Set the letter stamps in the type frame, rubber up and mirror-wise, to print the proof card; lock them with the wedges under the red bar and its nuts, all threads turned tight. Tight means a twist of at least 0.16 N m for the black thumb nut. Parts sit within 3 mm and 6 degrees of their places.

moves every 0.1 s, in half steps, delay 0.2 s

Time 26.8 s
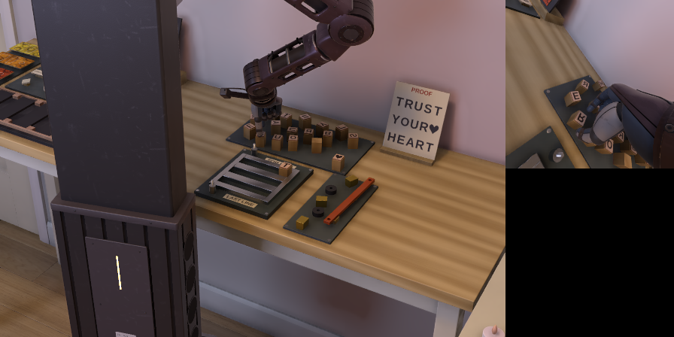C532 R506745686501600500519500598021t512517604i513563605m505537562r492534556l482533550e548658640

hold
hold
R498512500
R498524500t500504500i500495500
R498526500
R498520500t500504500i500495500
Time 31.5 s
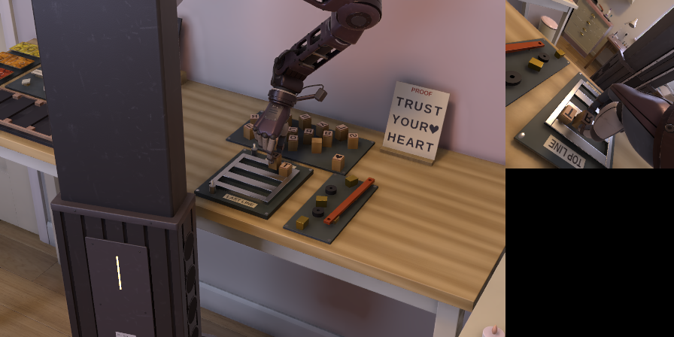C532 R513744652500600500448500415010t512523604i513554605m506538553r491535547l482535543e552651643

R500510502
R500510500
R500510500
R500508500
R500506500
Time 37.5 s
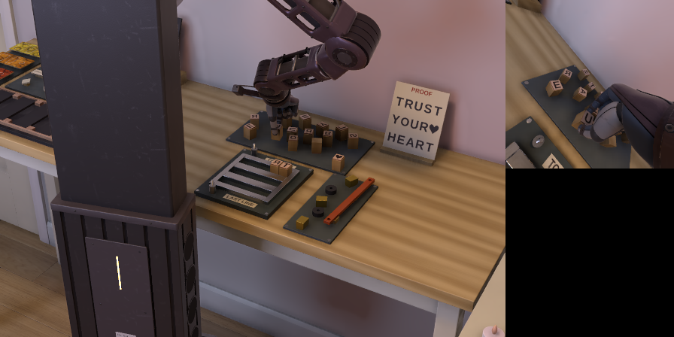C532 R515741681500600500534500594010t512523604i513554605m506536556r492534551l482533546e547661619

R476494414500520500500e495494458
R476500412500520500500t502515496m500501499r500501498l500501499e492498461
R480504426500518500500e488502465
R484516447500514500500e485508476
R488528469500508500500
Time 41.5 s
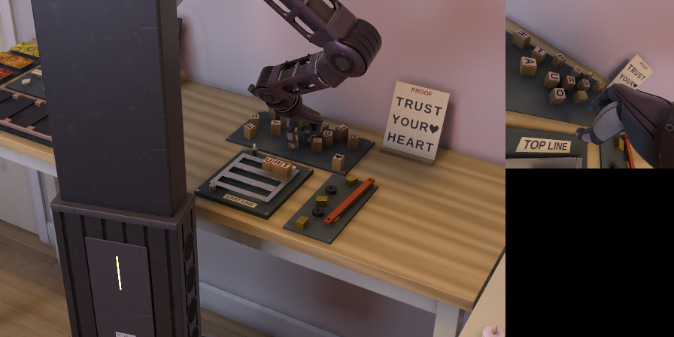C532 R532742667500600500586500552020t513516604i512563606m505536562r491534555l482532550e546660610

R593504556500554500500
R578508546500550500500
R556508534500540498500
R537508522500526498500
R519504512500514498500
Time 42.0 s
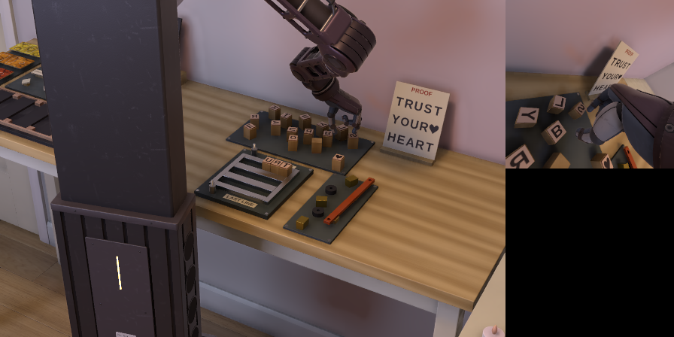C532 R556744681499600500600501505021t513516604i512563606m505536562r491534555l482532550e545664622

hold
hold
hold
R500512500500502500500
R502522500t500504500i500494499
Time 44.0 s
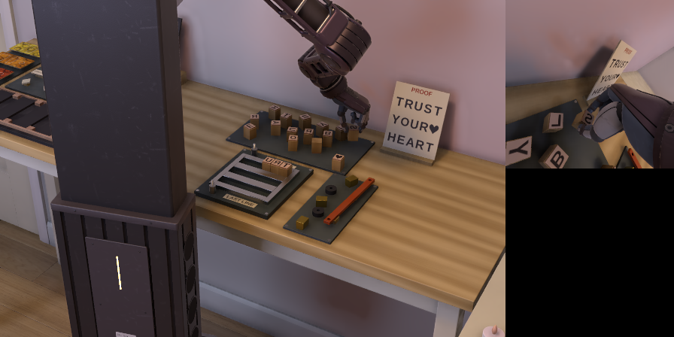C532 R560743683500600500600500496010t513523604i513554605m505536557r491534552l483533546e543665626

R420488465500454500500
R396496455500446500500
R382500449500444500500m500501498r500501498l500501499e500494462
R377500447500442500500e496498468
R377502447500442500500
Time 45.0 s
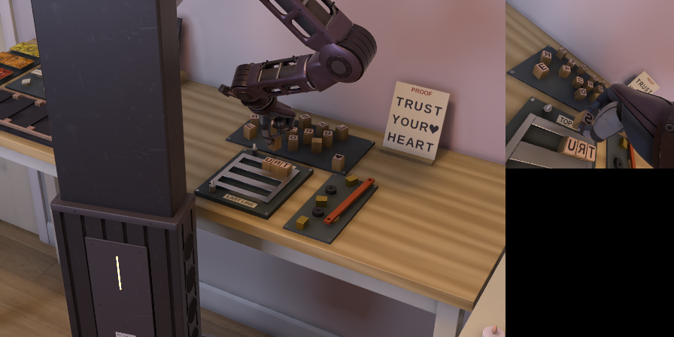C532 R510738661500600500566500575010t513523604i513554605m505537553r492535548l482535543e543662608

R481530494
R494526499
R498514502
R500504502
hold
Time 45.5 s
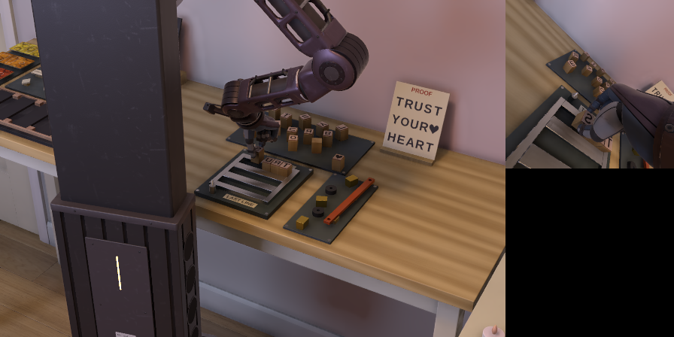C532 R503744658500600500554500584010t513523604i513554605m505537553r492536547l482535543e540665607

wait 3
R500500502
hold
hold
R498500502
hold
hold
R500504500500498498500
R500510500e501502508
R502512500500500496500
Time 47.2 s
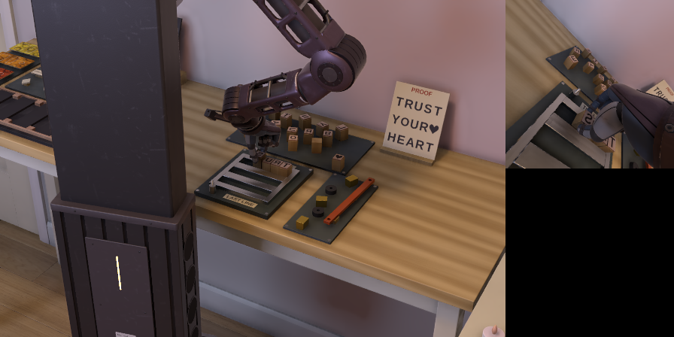C532 R504747658503600499553499585010t513523604i513554605m505537553r492536547l482535543e539667608

R502506500
Rt501509498i501491498
R500502500t500502500i500498500
R498502502t500498500i500501500
R498502502t500496500i500503500
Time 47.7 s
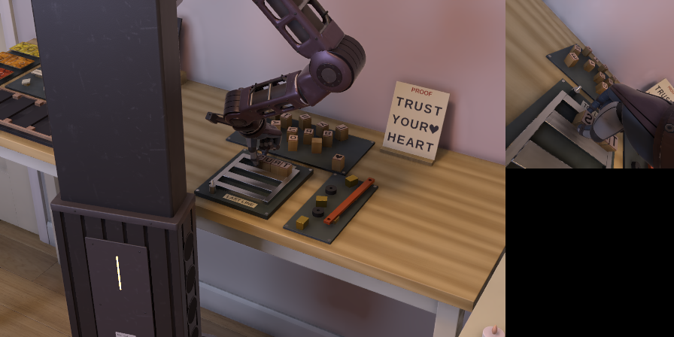C532 R505749657503600499553499585011t513523604i513554605m505537553r492536547l482535543e539667608

Ri500503500
hold
Ri500503500m500499504r500500501l500499502
R498496500m500499506r500498505l501498503
R498488500i500502500m500499506l501498504
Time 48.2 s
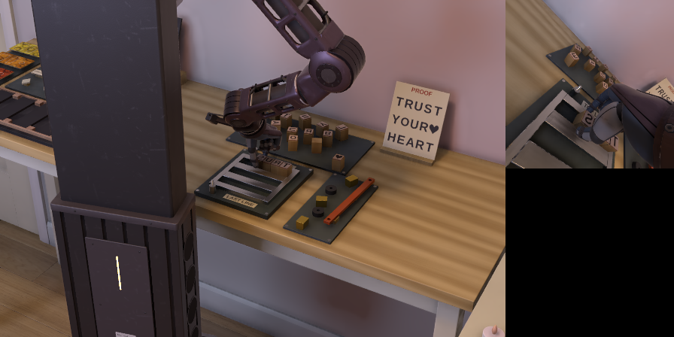C532 R505749658503600499553499585016t513519604i513558605m505537553r492536547l482535543e539667608

R500478504t500498500i500503500m500500505r500499503l500499502
R501470510m500500504r500500502l500500501
R504470520r500500502l500500501
R510482537500502500500
R515494559r500500502l500500501
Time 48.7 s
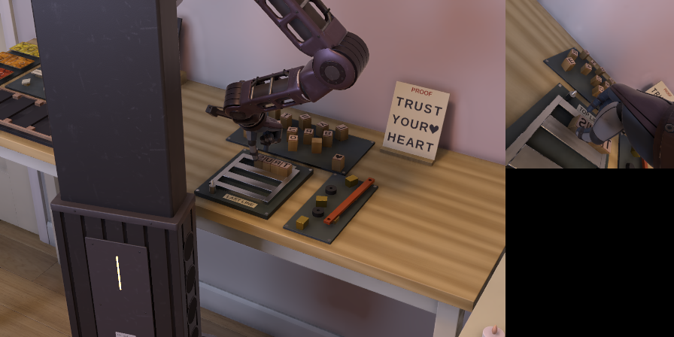C532 R505744659503600499553499585019t513517604i513562605m505536561r492534552l482533547e540665608

R521498582500504502500r500500502l500500501e503506544
R527500600l500500501e504508556
R533500611500504502500m500500501l500500501e501508562
R533500613l501500502e495510565
R533500611502504500500e491508565
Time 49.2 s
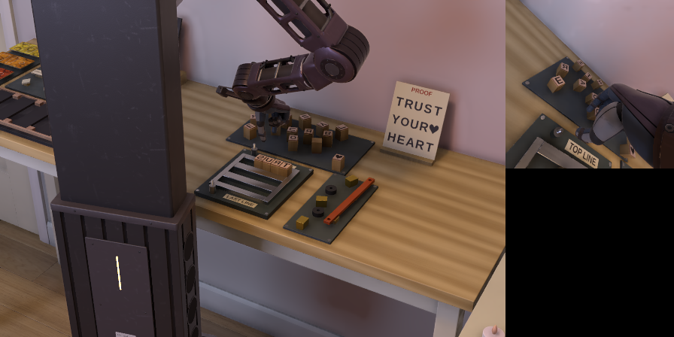C532 R511743678502600499555500583020t513517604i513562605m505536562r492534555l482533548e542666617

R530502605502504500500
R524506590500504502500
R518508568500504502500
R511508545
R507506525
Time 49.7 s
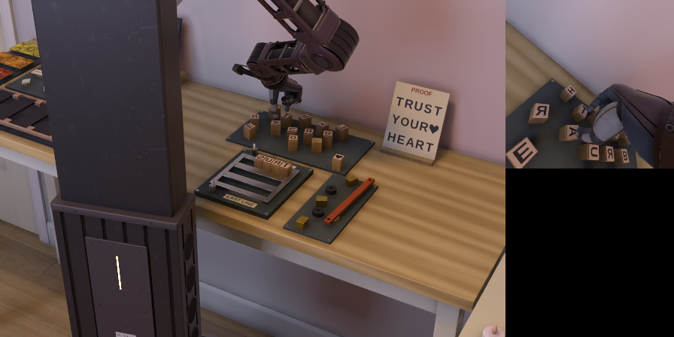C532 R519744705500600499559500581020t513517604i513562605m505536563r492534555l482533550e539669634

R503502510
hold
hold
hold
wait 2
R496500498
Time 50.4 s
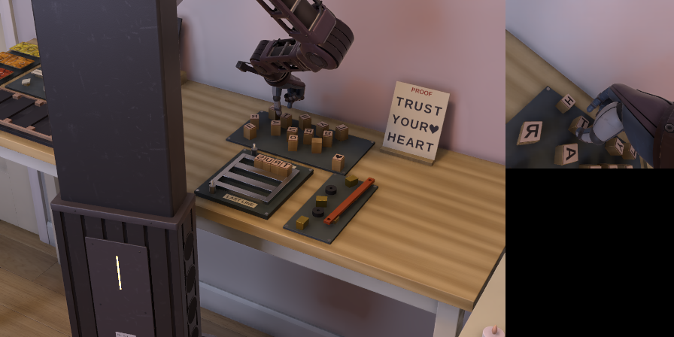C532 R521745710500600500559500581020t513517604i513562605m505536563r492534555l482533550e537670638

hold
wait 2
R498510500
R500522498t500504500i500495500
R500526498
R498520500t500504500i500495500
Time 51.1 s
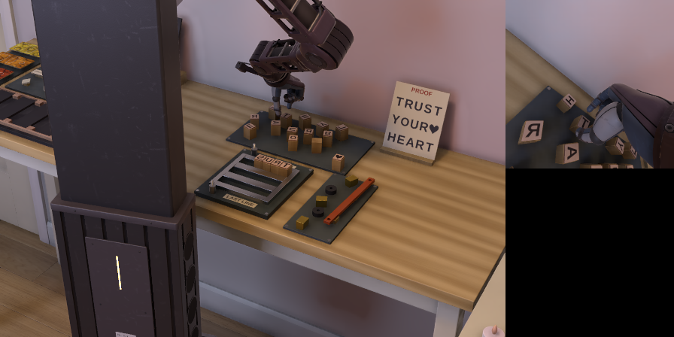C532 R520746710500600500559500581020t513517604i513562605m505536563r492534555l482533550e536670638

R498510500t500503500i500495500
Rt500503500i500495500
Rt499503500i500495500
R498500500t500501500i500497499
Rt500507498i501492497m500500499r500500499l500500499
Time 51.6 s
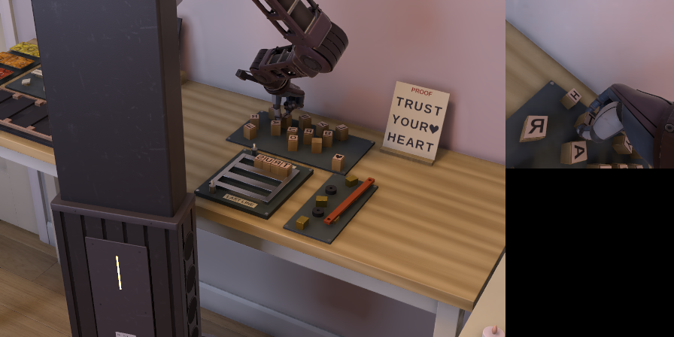C532 R521750710500600500559500581012t513521604i513556606m505536563r492534555l482533550e534672639

Rt501513497i502487496m500500497r500500497l500500498
R498498500t501515496i502486496
R498488500t501515496m500500497l501500498
R498476500t501515496m500500497r500500498l501500498
R498458498i502486495r500500498e524482495
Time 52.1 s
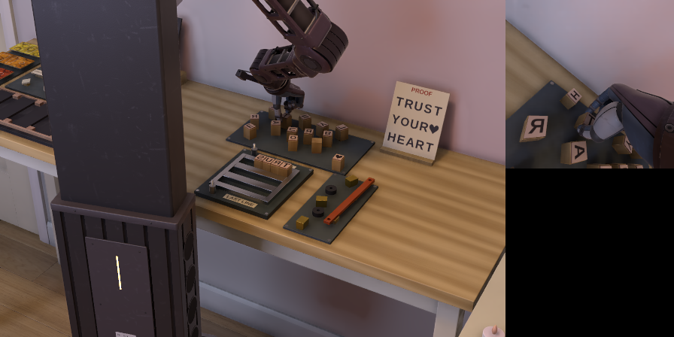C532 R520750710500600500559500581010t513522604i513553605m505536560r492534553l482533548e534672639

R495446492m500500497r500500498l500500498e529478493
R487454477e526482481
R479468458500498500500t502515496m500500497r500500498l500500498e519488470
R469484435e513492456
R458496416500496500500e508496449
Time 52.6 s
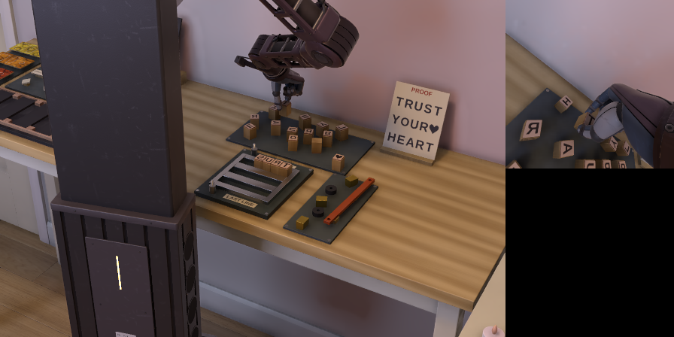C532 R519740708500600500559500581010t513522604i513553605m505536556r492534551l483533546e539668636

R450500399500496500500m500501498r500501498l500501499e505498441
R448500393500496500500
R445500391500496500500
R448502395500496500500
R456502410500496500500
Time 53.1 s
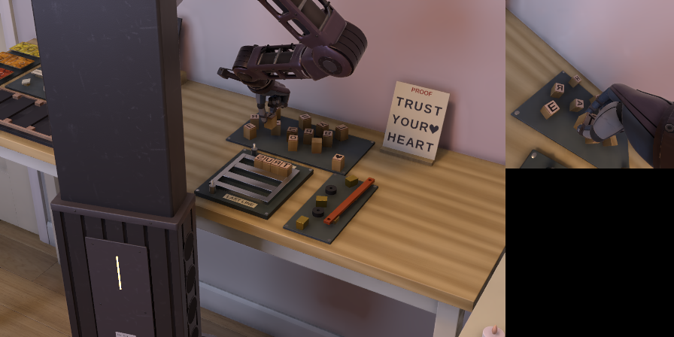C532 R509738685500600500556500583011t513522604i513553605m506537553r492534548l482534544e541667622

R466504429498496500500r499501499l500501499e481504440
R475516453e474508447
R485528472500498500500
R493528489
R498524498
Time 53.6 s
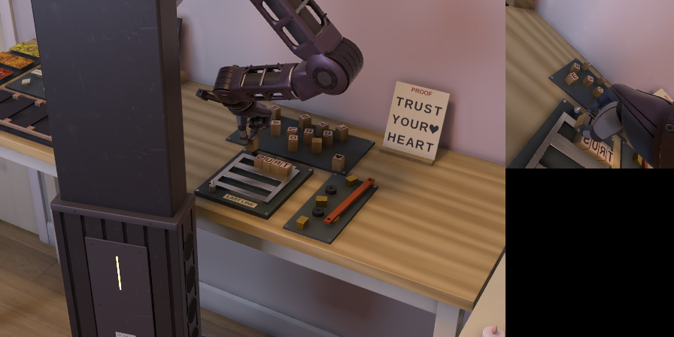C532 R498739663500600500554500584011t513522604i513553605m506537553r491535547l482535543e537668607

R498514502
hold
hold
hold
hold
R500500502
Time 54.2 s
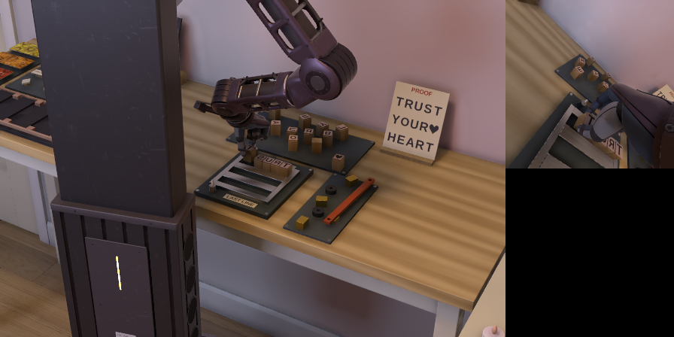C532 R498744661500600500553500585011t513522604i513553605m506537553r491535547l482535543e534670606

R500500504
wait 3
R498502500
R500506500498500498500
R502510502
R502510502498500500500
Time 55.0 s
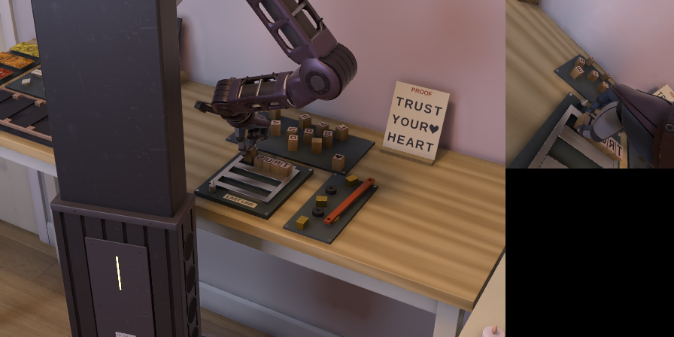C532 R498745662500600500553500585011t513522604i513553605m506537553r491535547l482535543e534670606

R500510502498500500500
R500510500
R500510500
R500508500
R502506500
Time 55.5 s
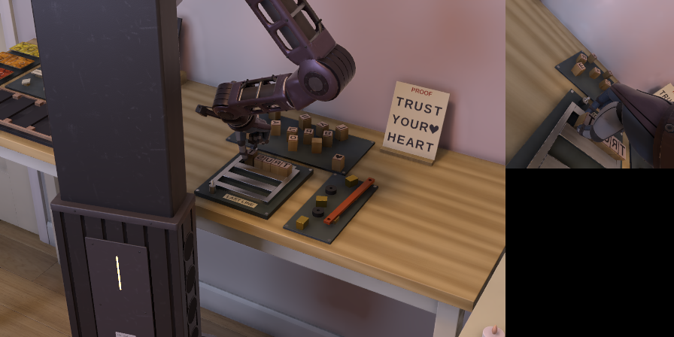C532 R499747661500600499553501585011t513522604i513553605m506537553r491535547l482535543e534670606

Rt501512497i501490497r500501500
R500502500t500504499i500497499
R498502502t500499500i500501500r500499500
R498502502t500497500i500503500r500499500
Rt500495500i500504500
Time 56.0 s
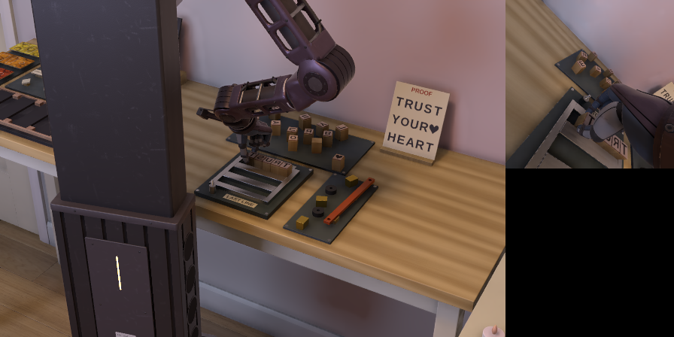C532 R499749661500600499553501585012t513522604i513554605m506537553r491536547l482535543e534671606

hold
Rt500498500i500503500m500500501r500500501l500499501
R498498500i500502500m500499505r500500503
R498490500t500501500i500502500m500498506r500499503l500498504
R500480502500498498500t500499500i500503500m500499506r500499506
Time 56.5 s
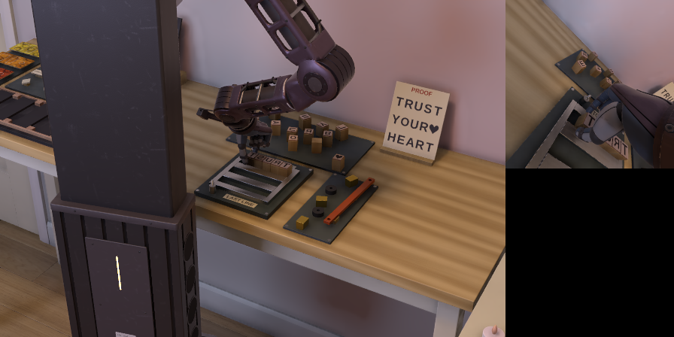C532 R499749661500600499553501585019t513517604i513559605m506537553r492535548l482534543e533671606

R505472506501494492500m500500505
R509470511504488485500i500502500l501500504
R523480524506474481500r500500502e513488494
R542492537508458481500
R564498553508444485500r500500501l500500501
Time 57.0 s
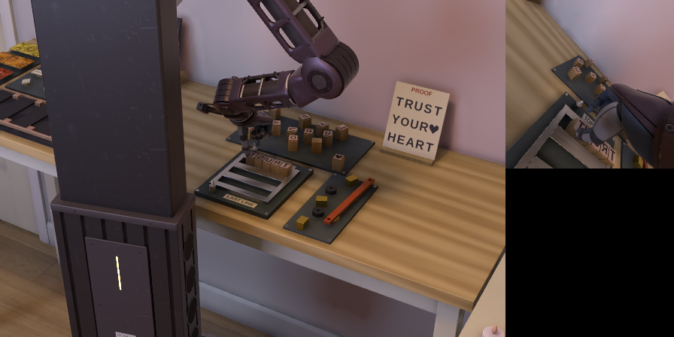C532 R501743663507600501547496588020t513516604i513562605m506536561r492534554l482533548e535669606

R580500565509436489500
R589502573505432493500
R591502574502432500500
R591500576496432504500
R589500574492432505500
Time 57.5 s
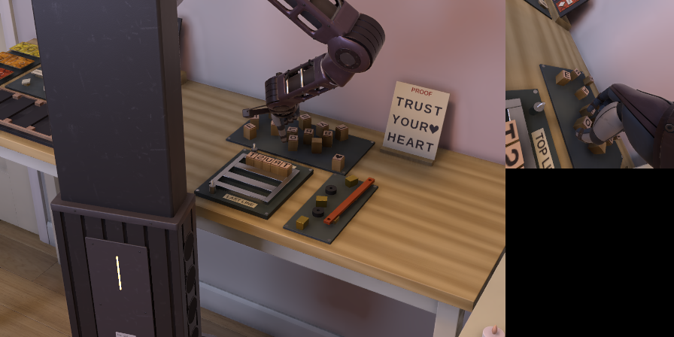C532 R521743679514598514493487599021t513516604i513562605m506536562r492533555l482533550e547658611

R576504566489436507500
R560508554483444508500e499502579
R540506538479460506500e492506571
R522506520476476503500e491504561
R509500509486490502500e496498537
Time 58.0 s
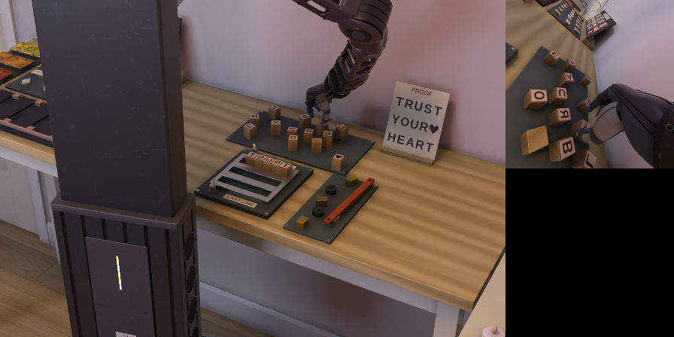C532 R541744696501600509442494581021t513516604i513562605m506536562r492533555l482533550e553652629

R500500502
hold
hold
hold
R498498500
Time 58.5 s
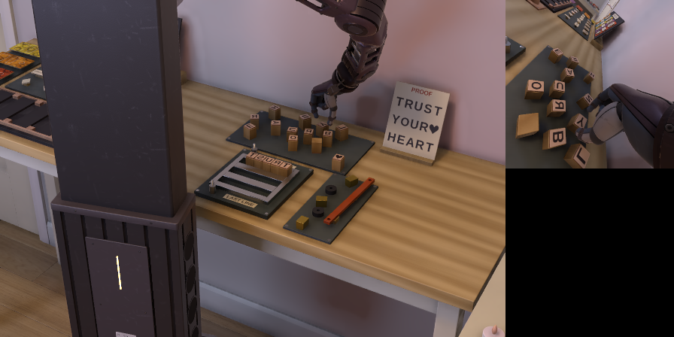C532 R543745697500600500436500577021t513516604i513562605m506536562r492533555l482533550e552652637

hold
R498496498
hold
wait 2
R496512500
R498524498500498500500t500505500i500495500
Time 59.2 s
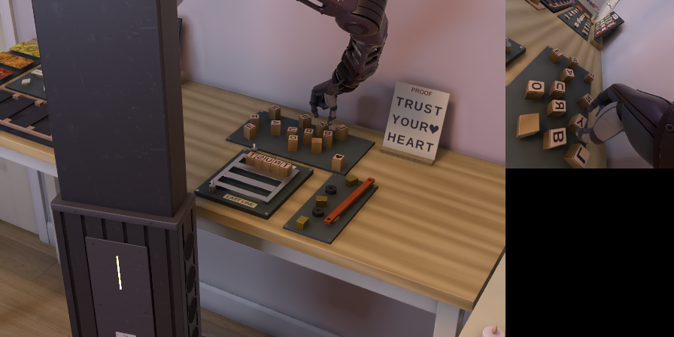C532 R543744697500600500436500577021t513516604i513562605m506536562r492533555l482533550e552652637

R498526498
R498520498i500495500
R498510500t500504500i500495500
Rt500504500i500495500
R498500500i500495500
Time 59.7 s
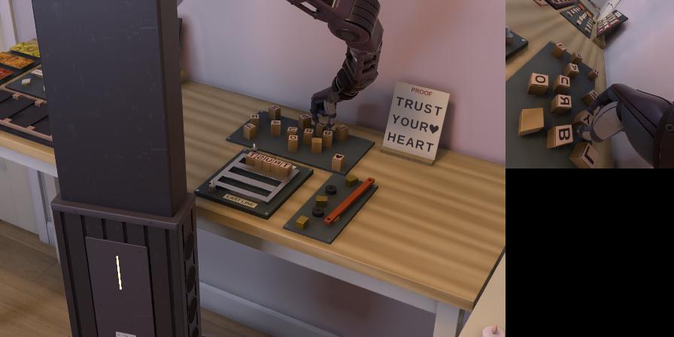C532 R543750697500600500436499577014t513521604i513557605m506536562r492533555l482533550e549656639

Ri501497499
Rt500508498i501491497m500500499r500501499l500500499
Rt501514496i502487495m500500497r500500497l501500498
R498496498t501515495i502486495
R498486498t501515496i502486496m500500497r500500498l501500498
R498472500m500500497r500500498l500500498
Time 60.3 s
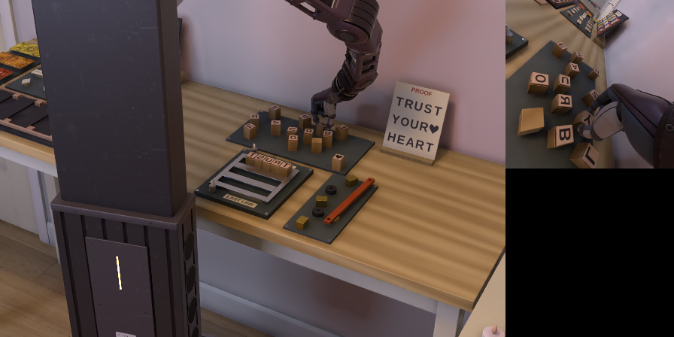C532 R543750697500600500436500577010t513523605i513554605m506536561r492534554l482533549e549657639

R496454496500496500500t501515496r500500498
R493444491500490500500m500500497r500500498l500500498
R485454476500472500500
R473472457498454500500m500500497r500500498l500501498
R461486436498434500500
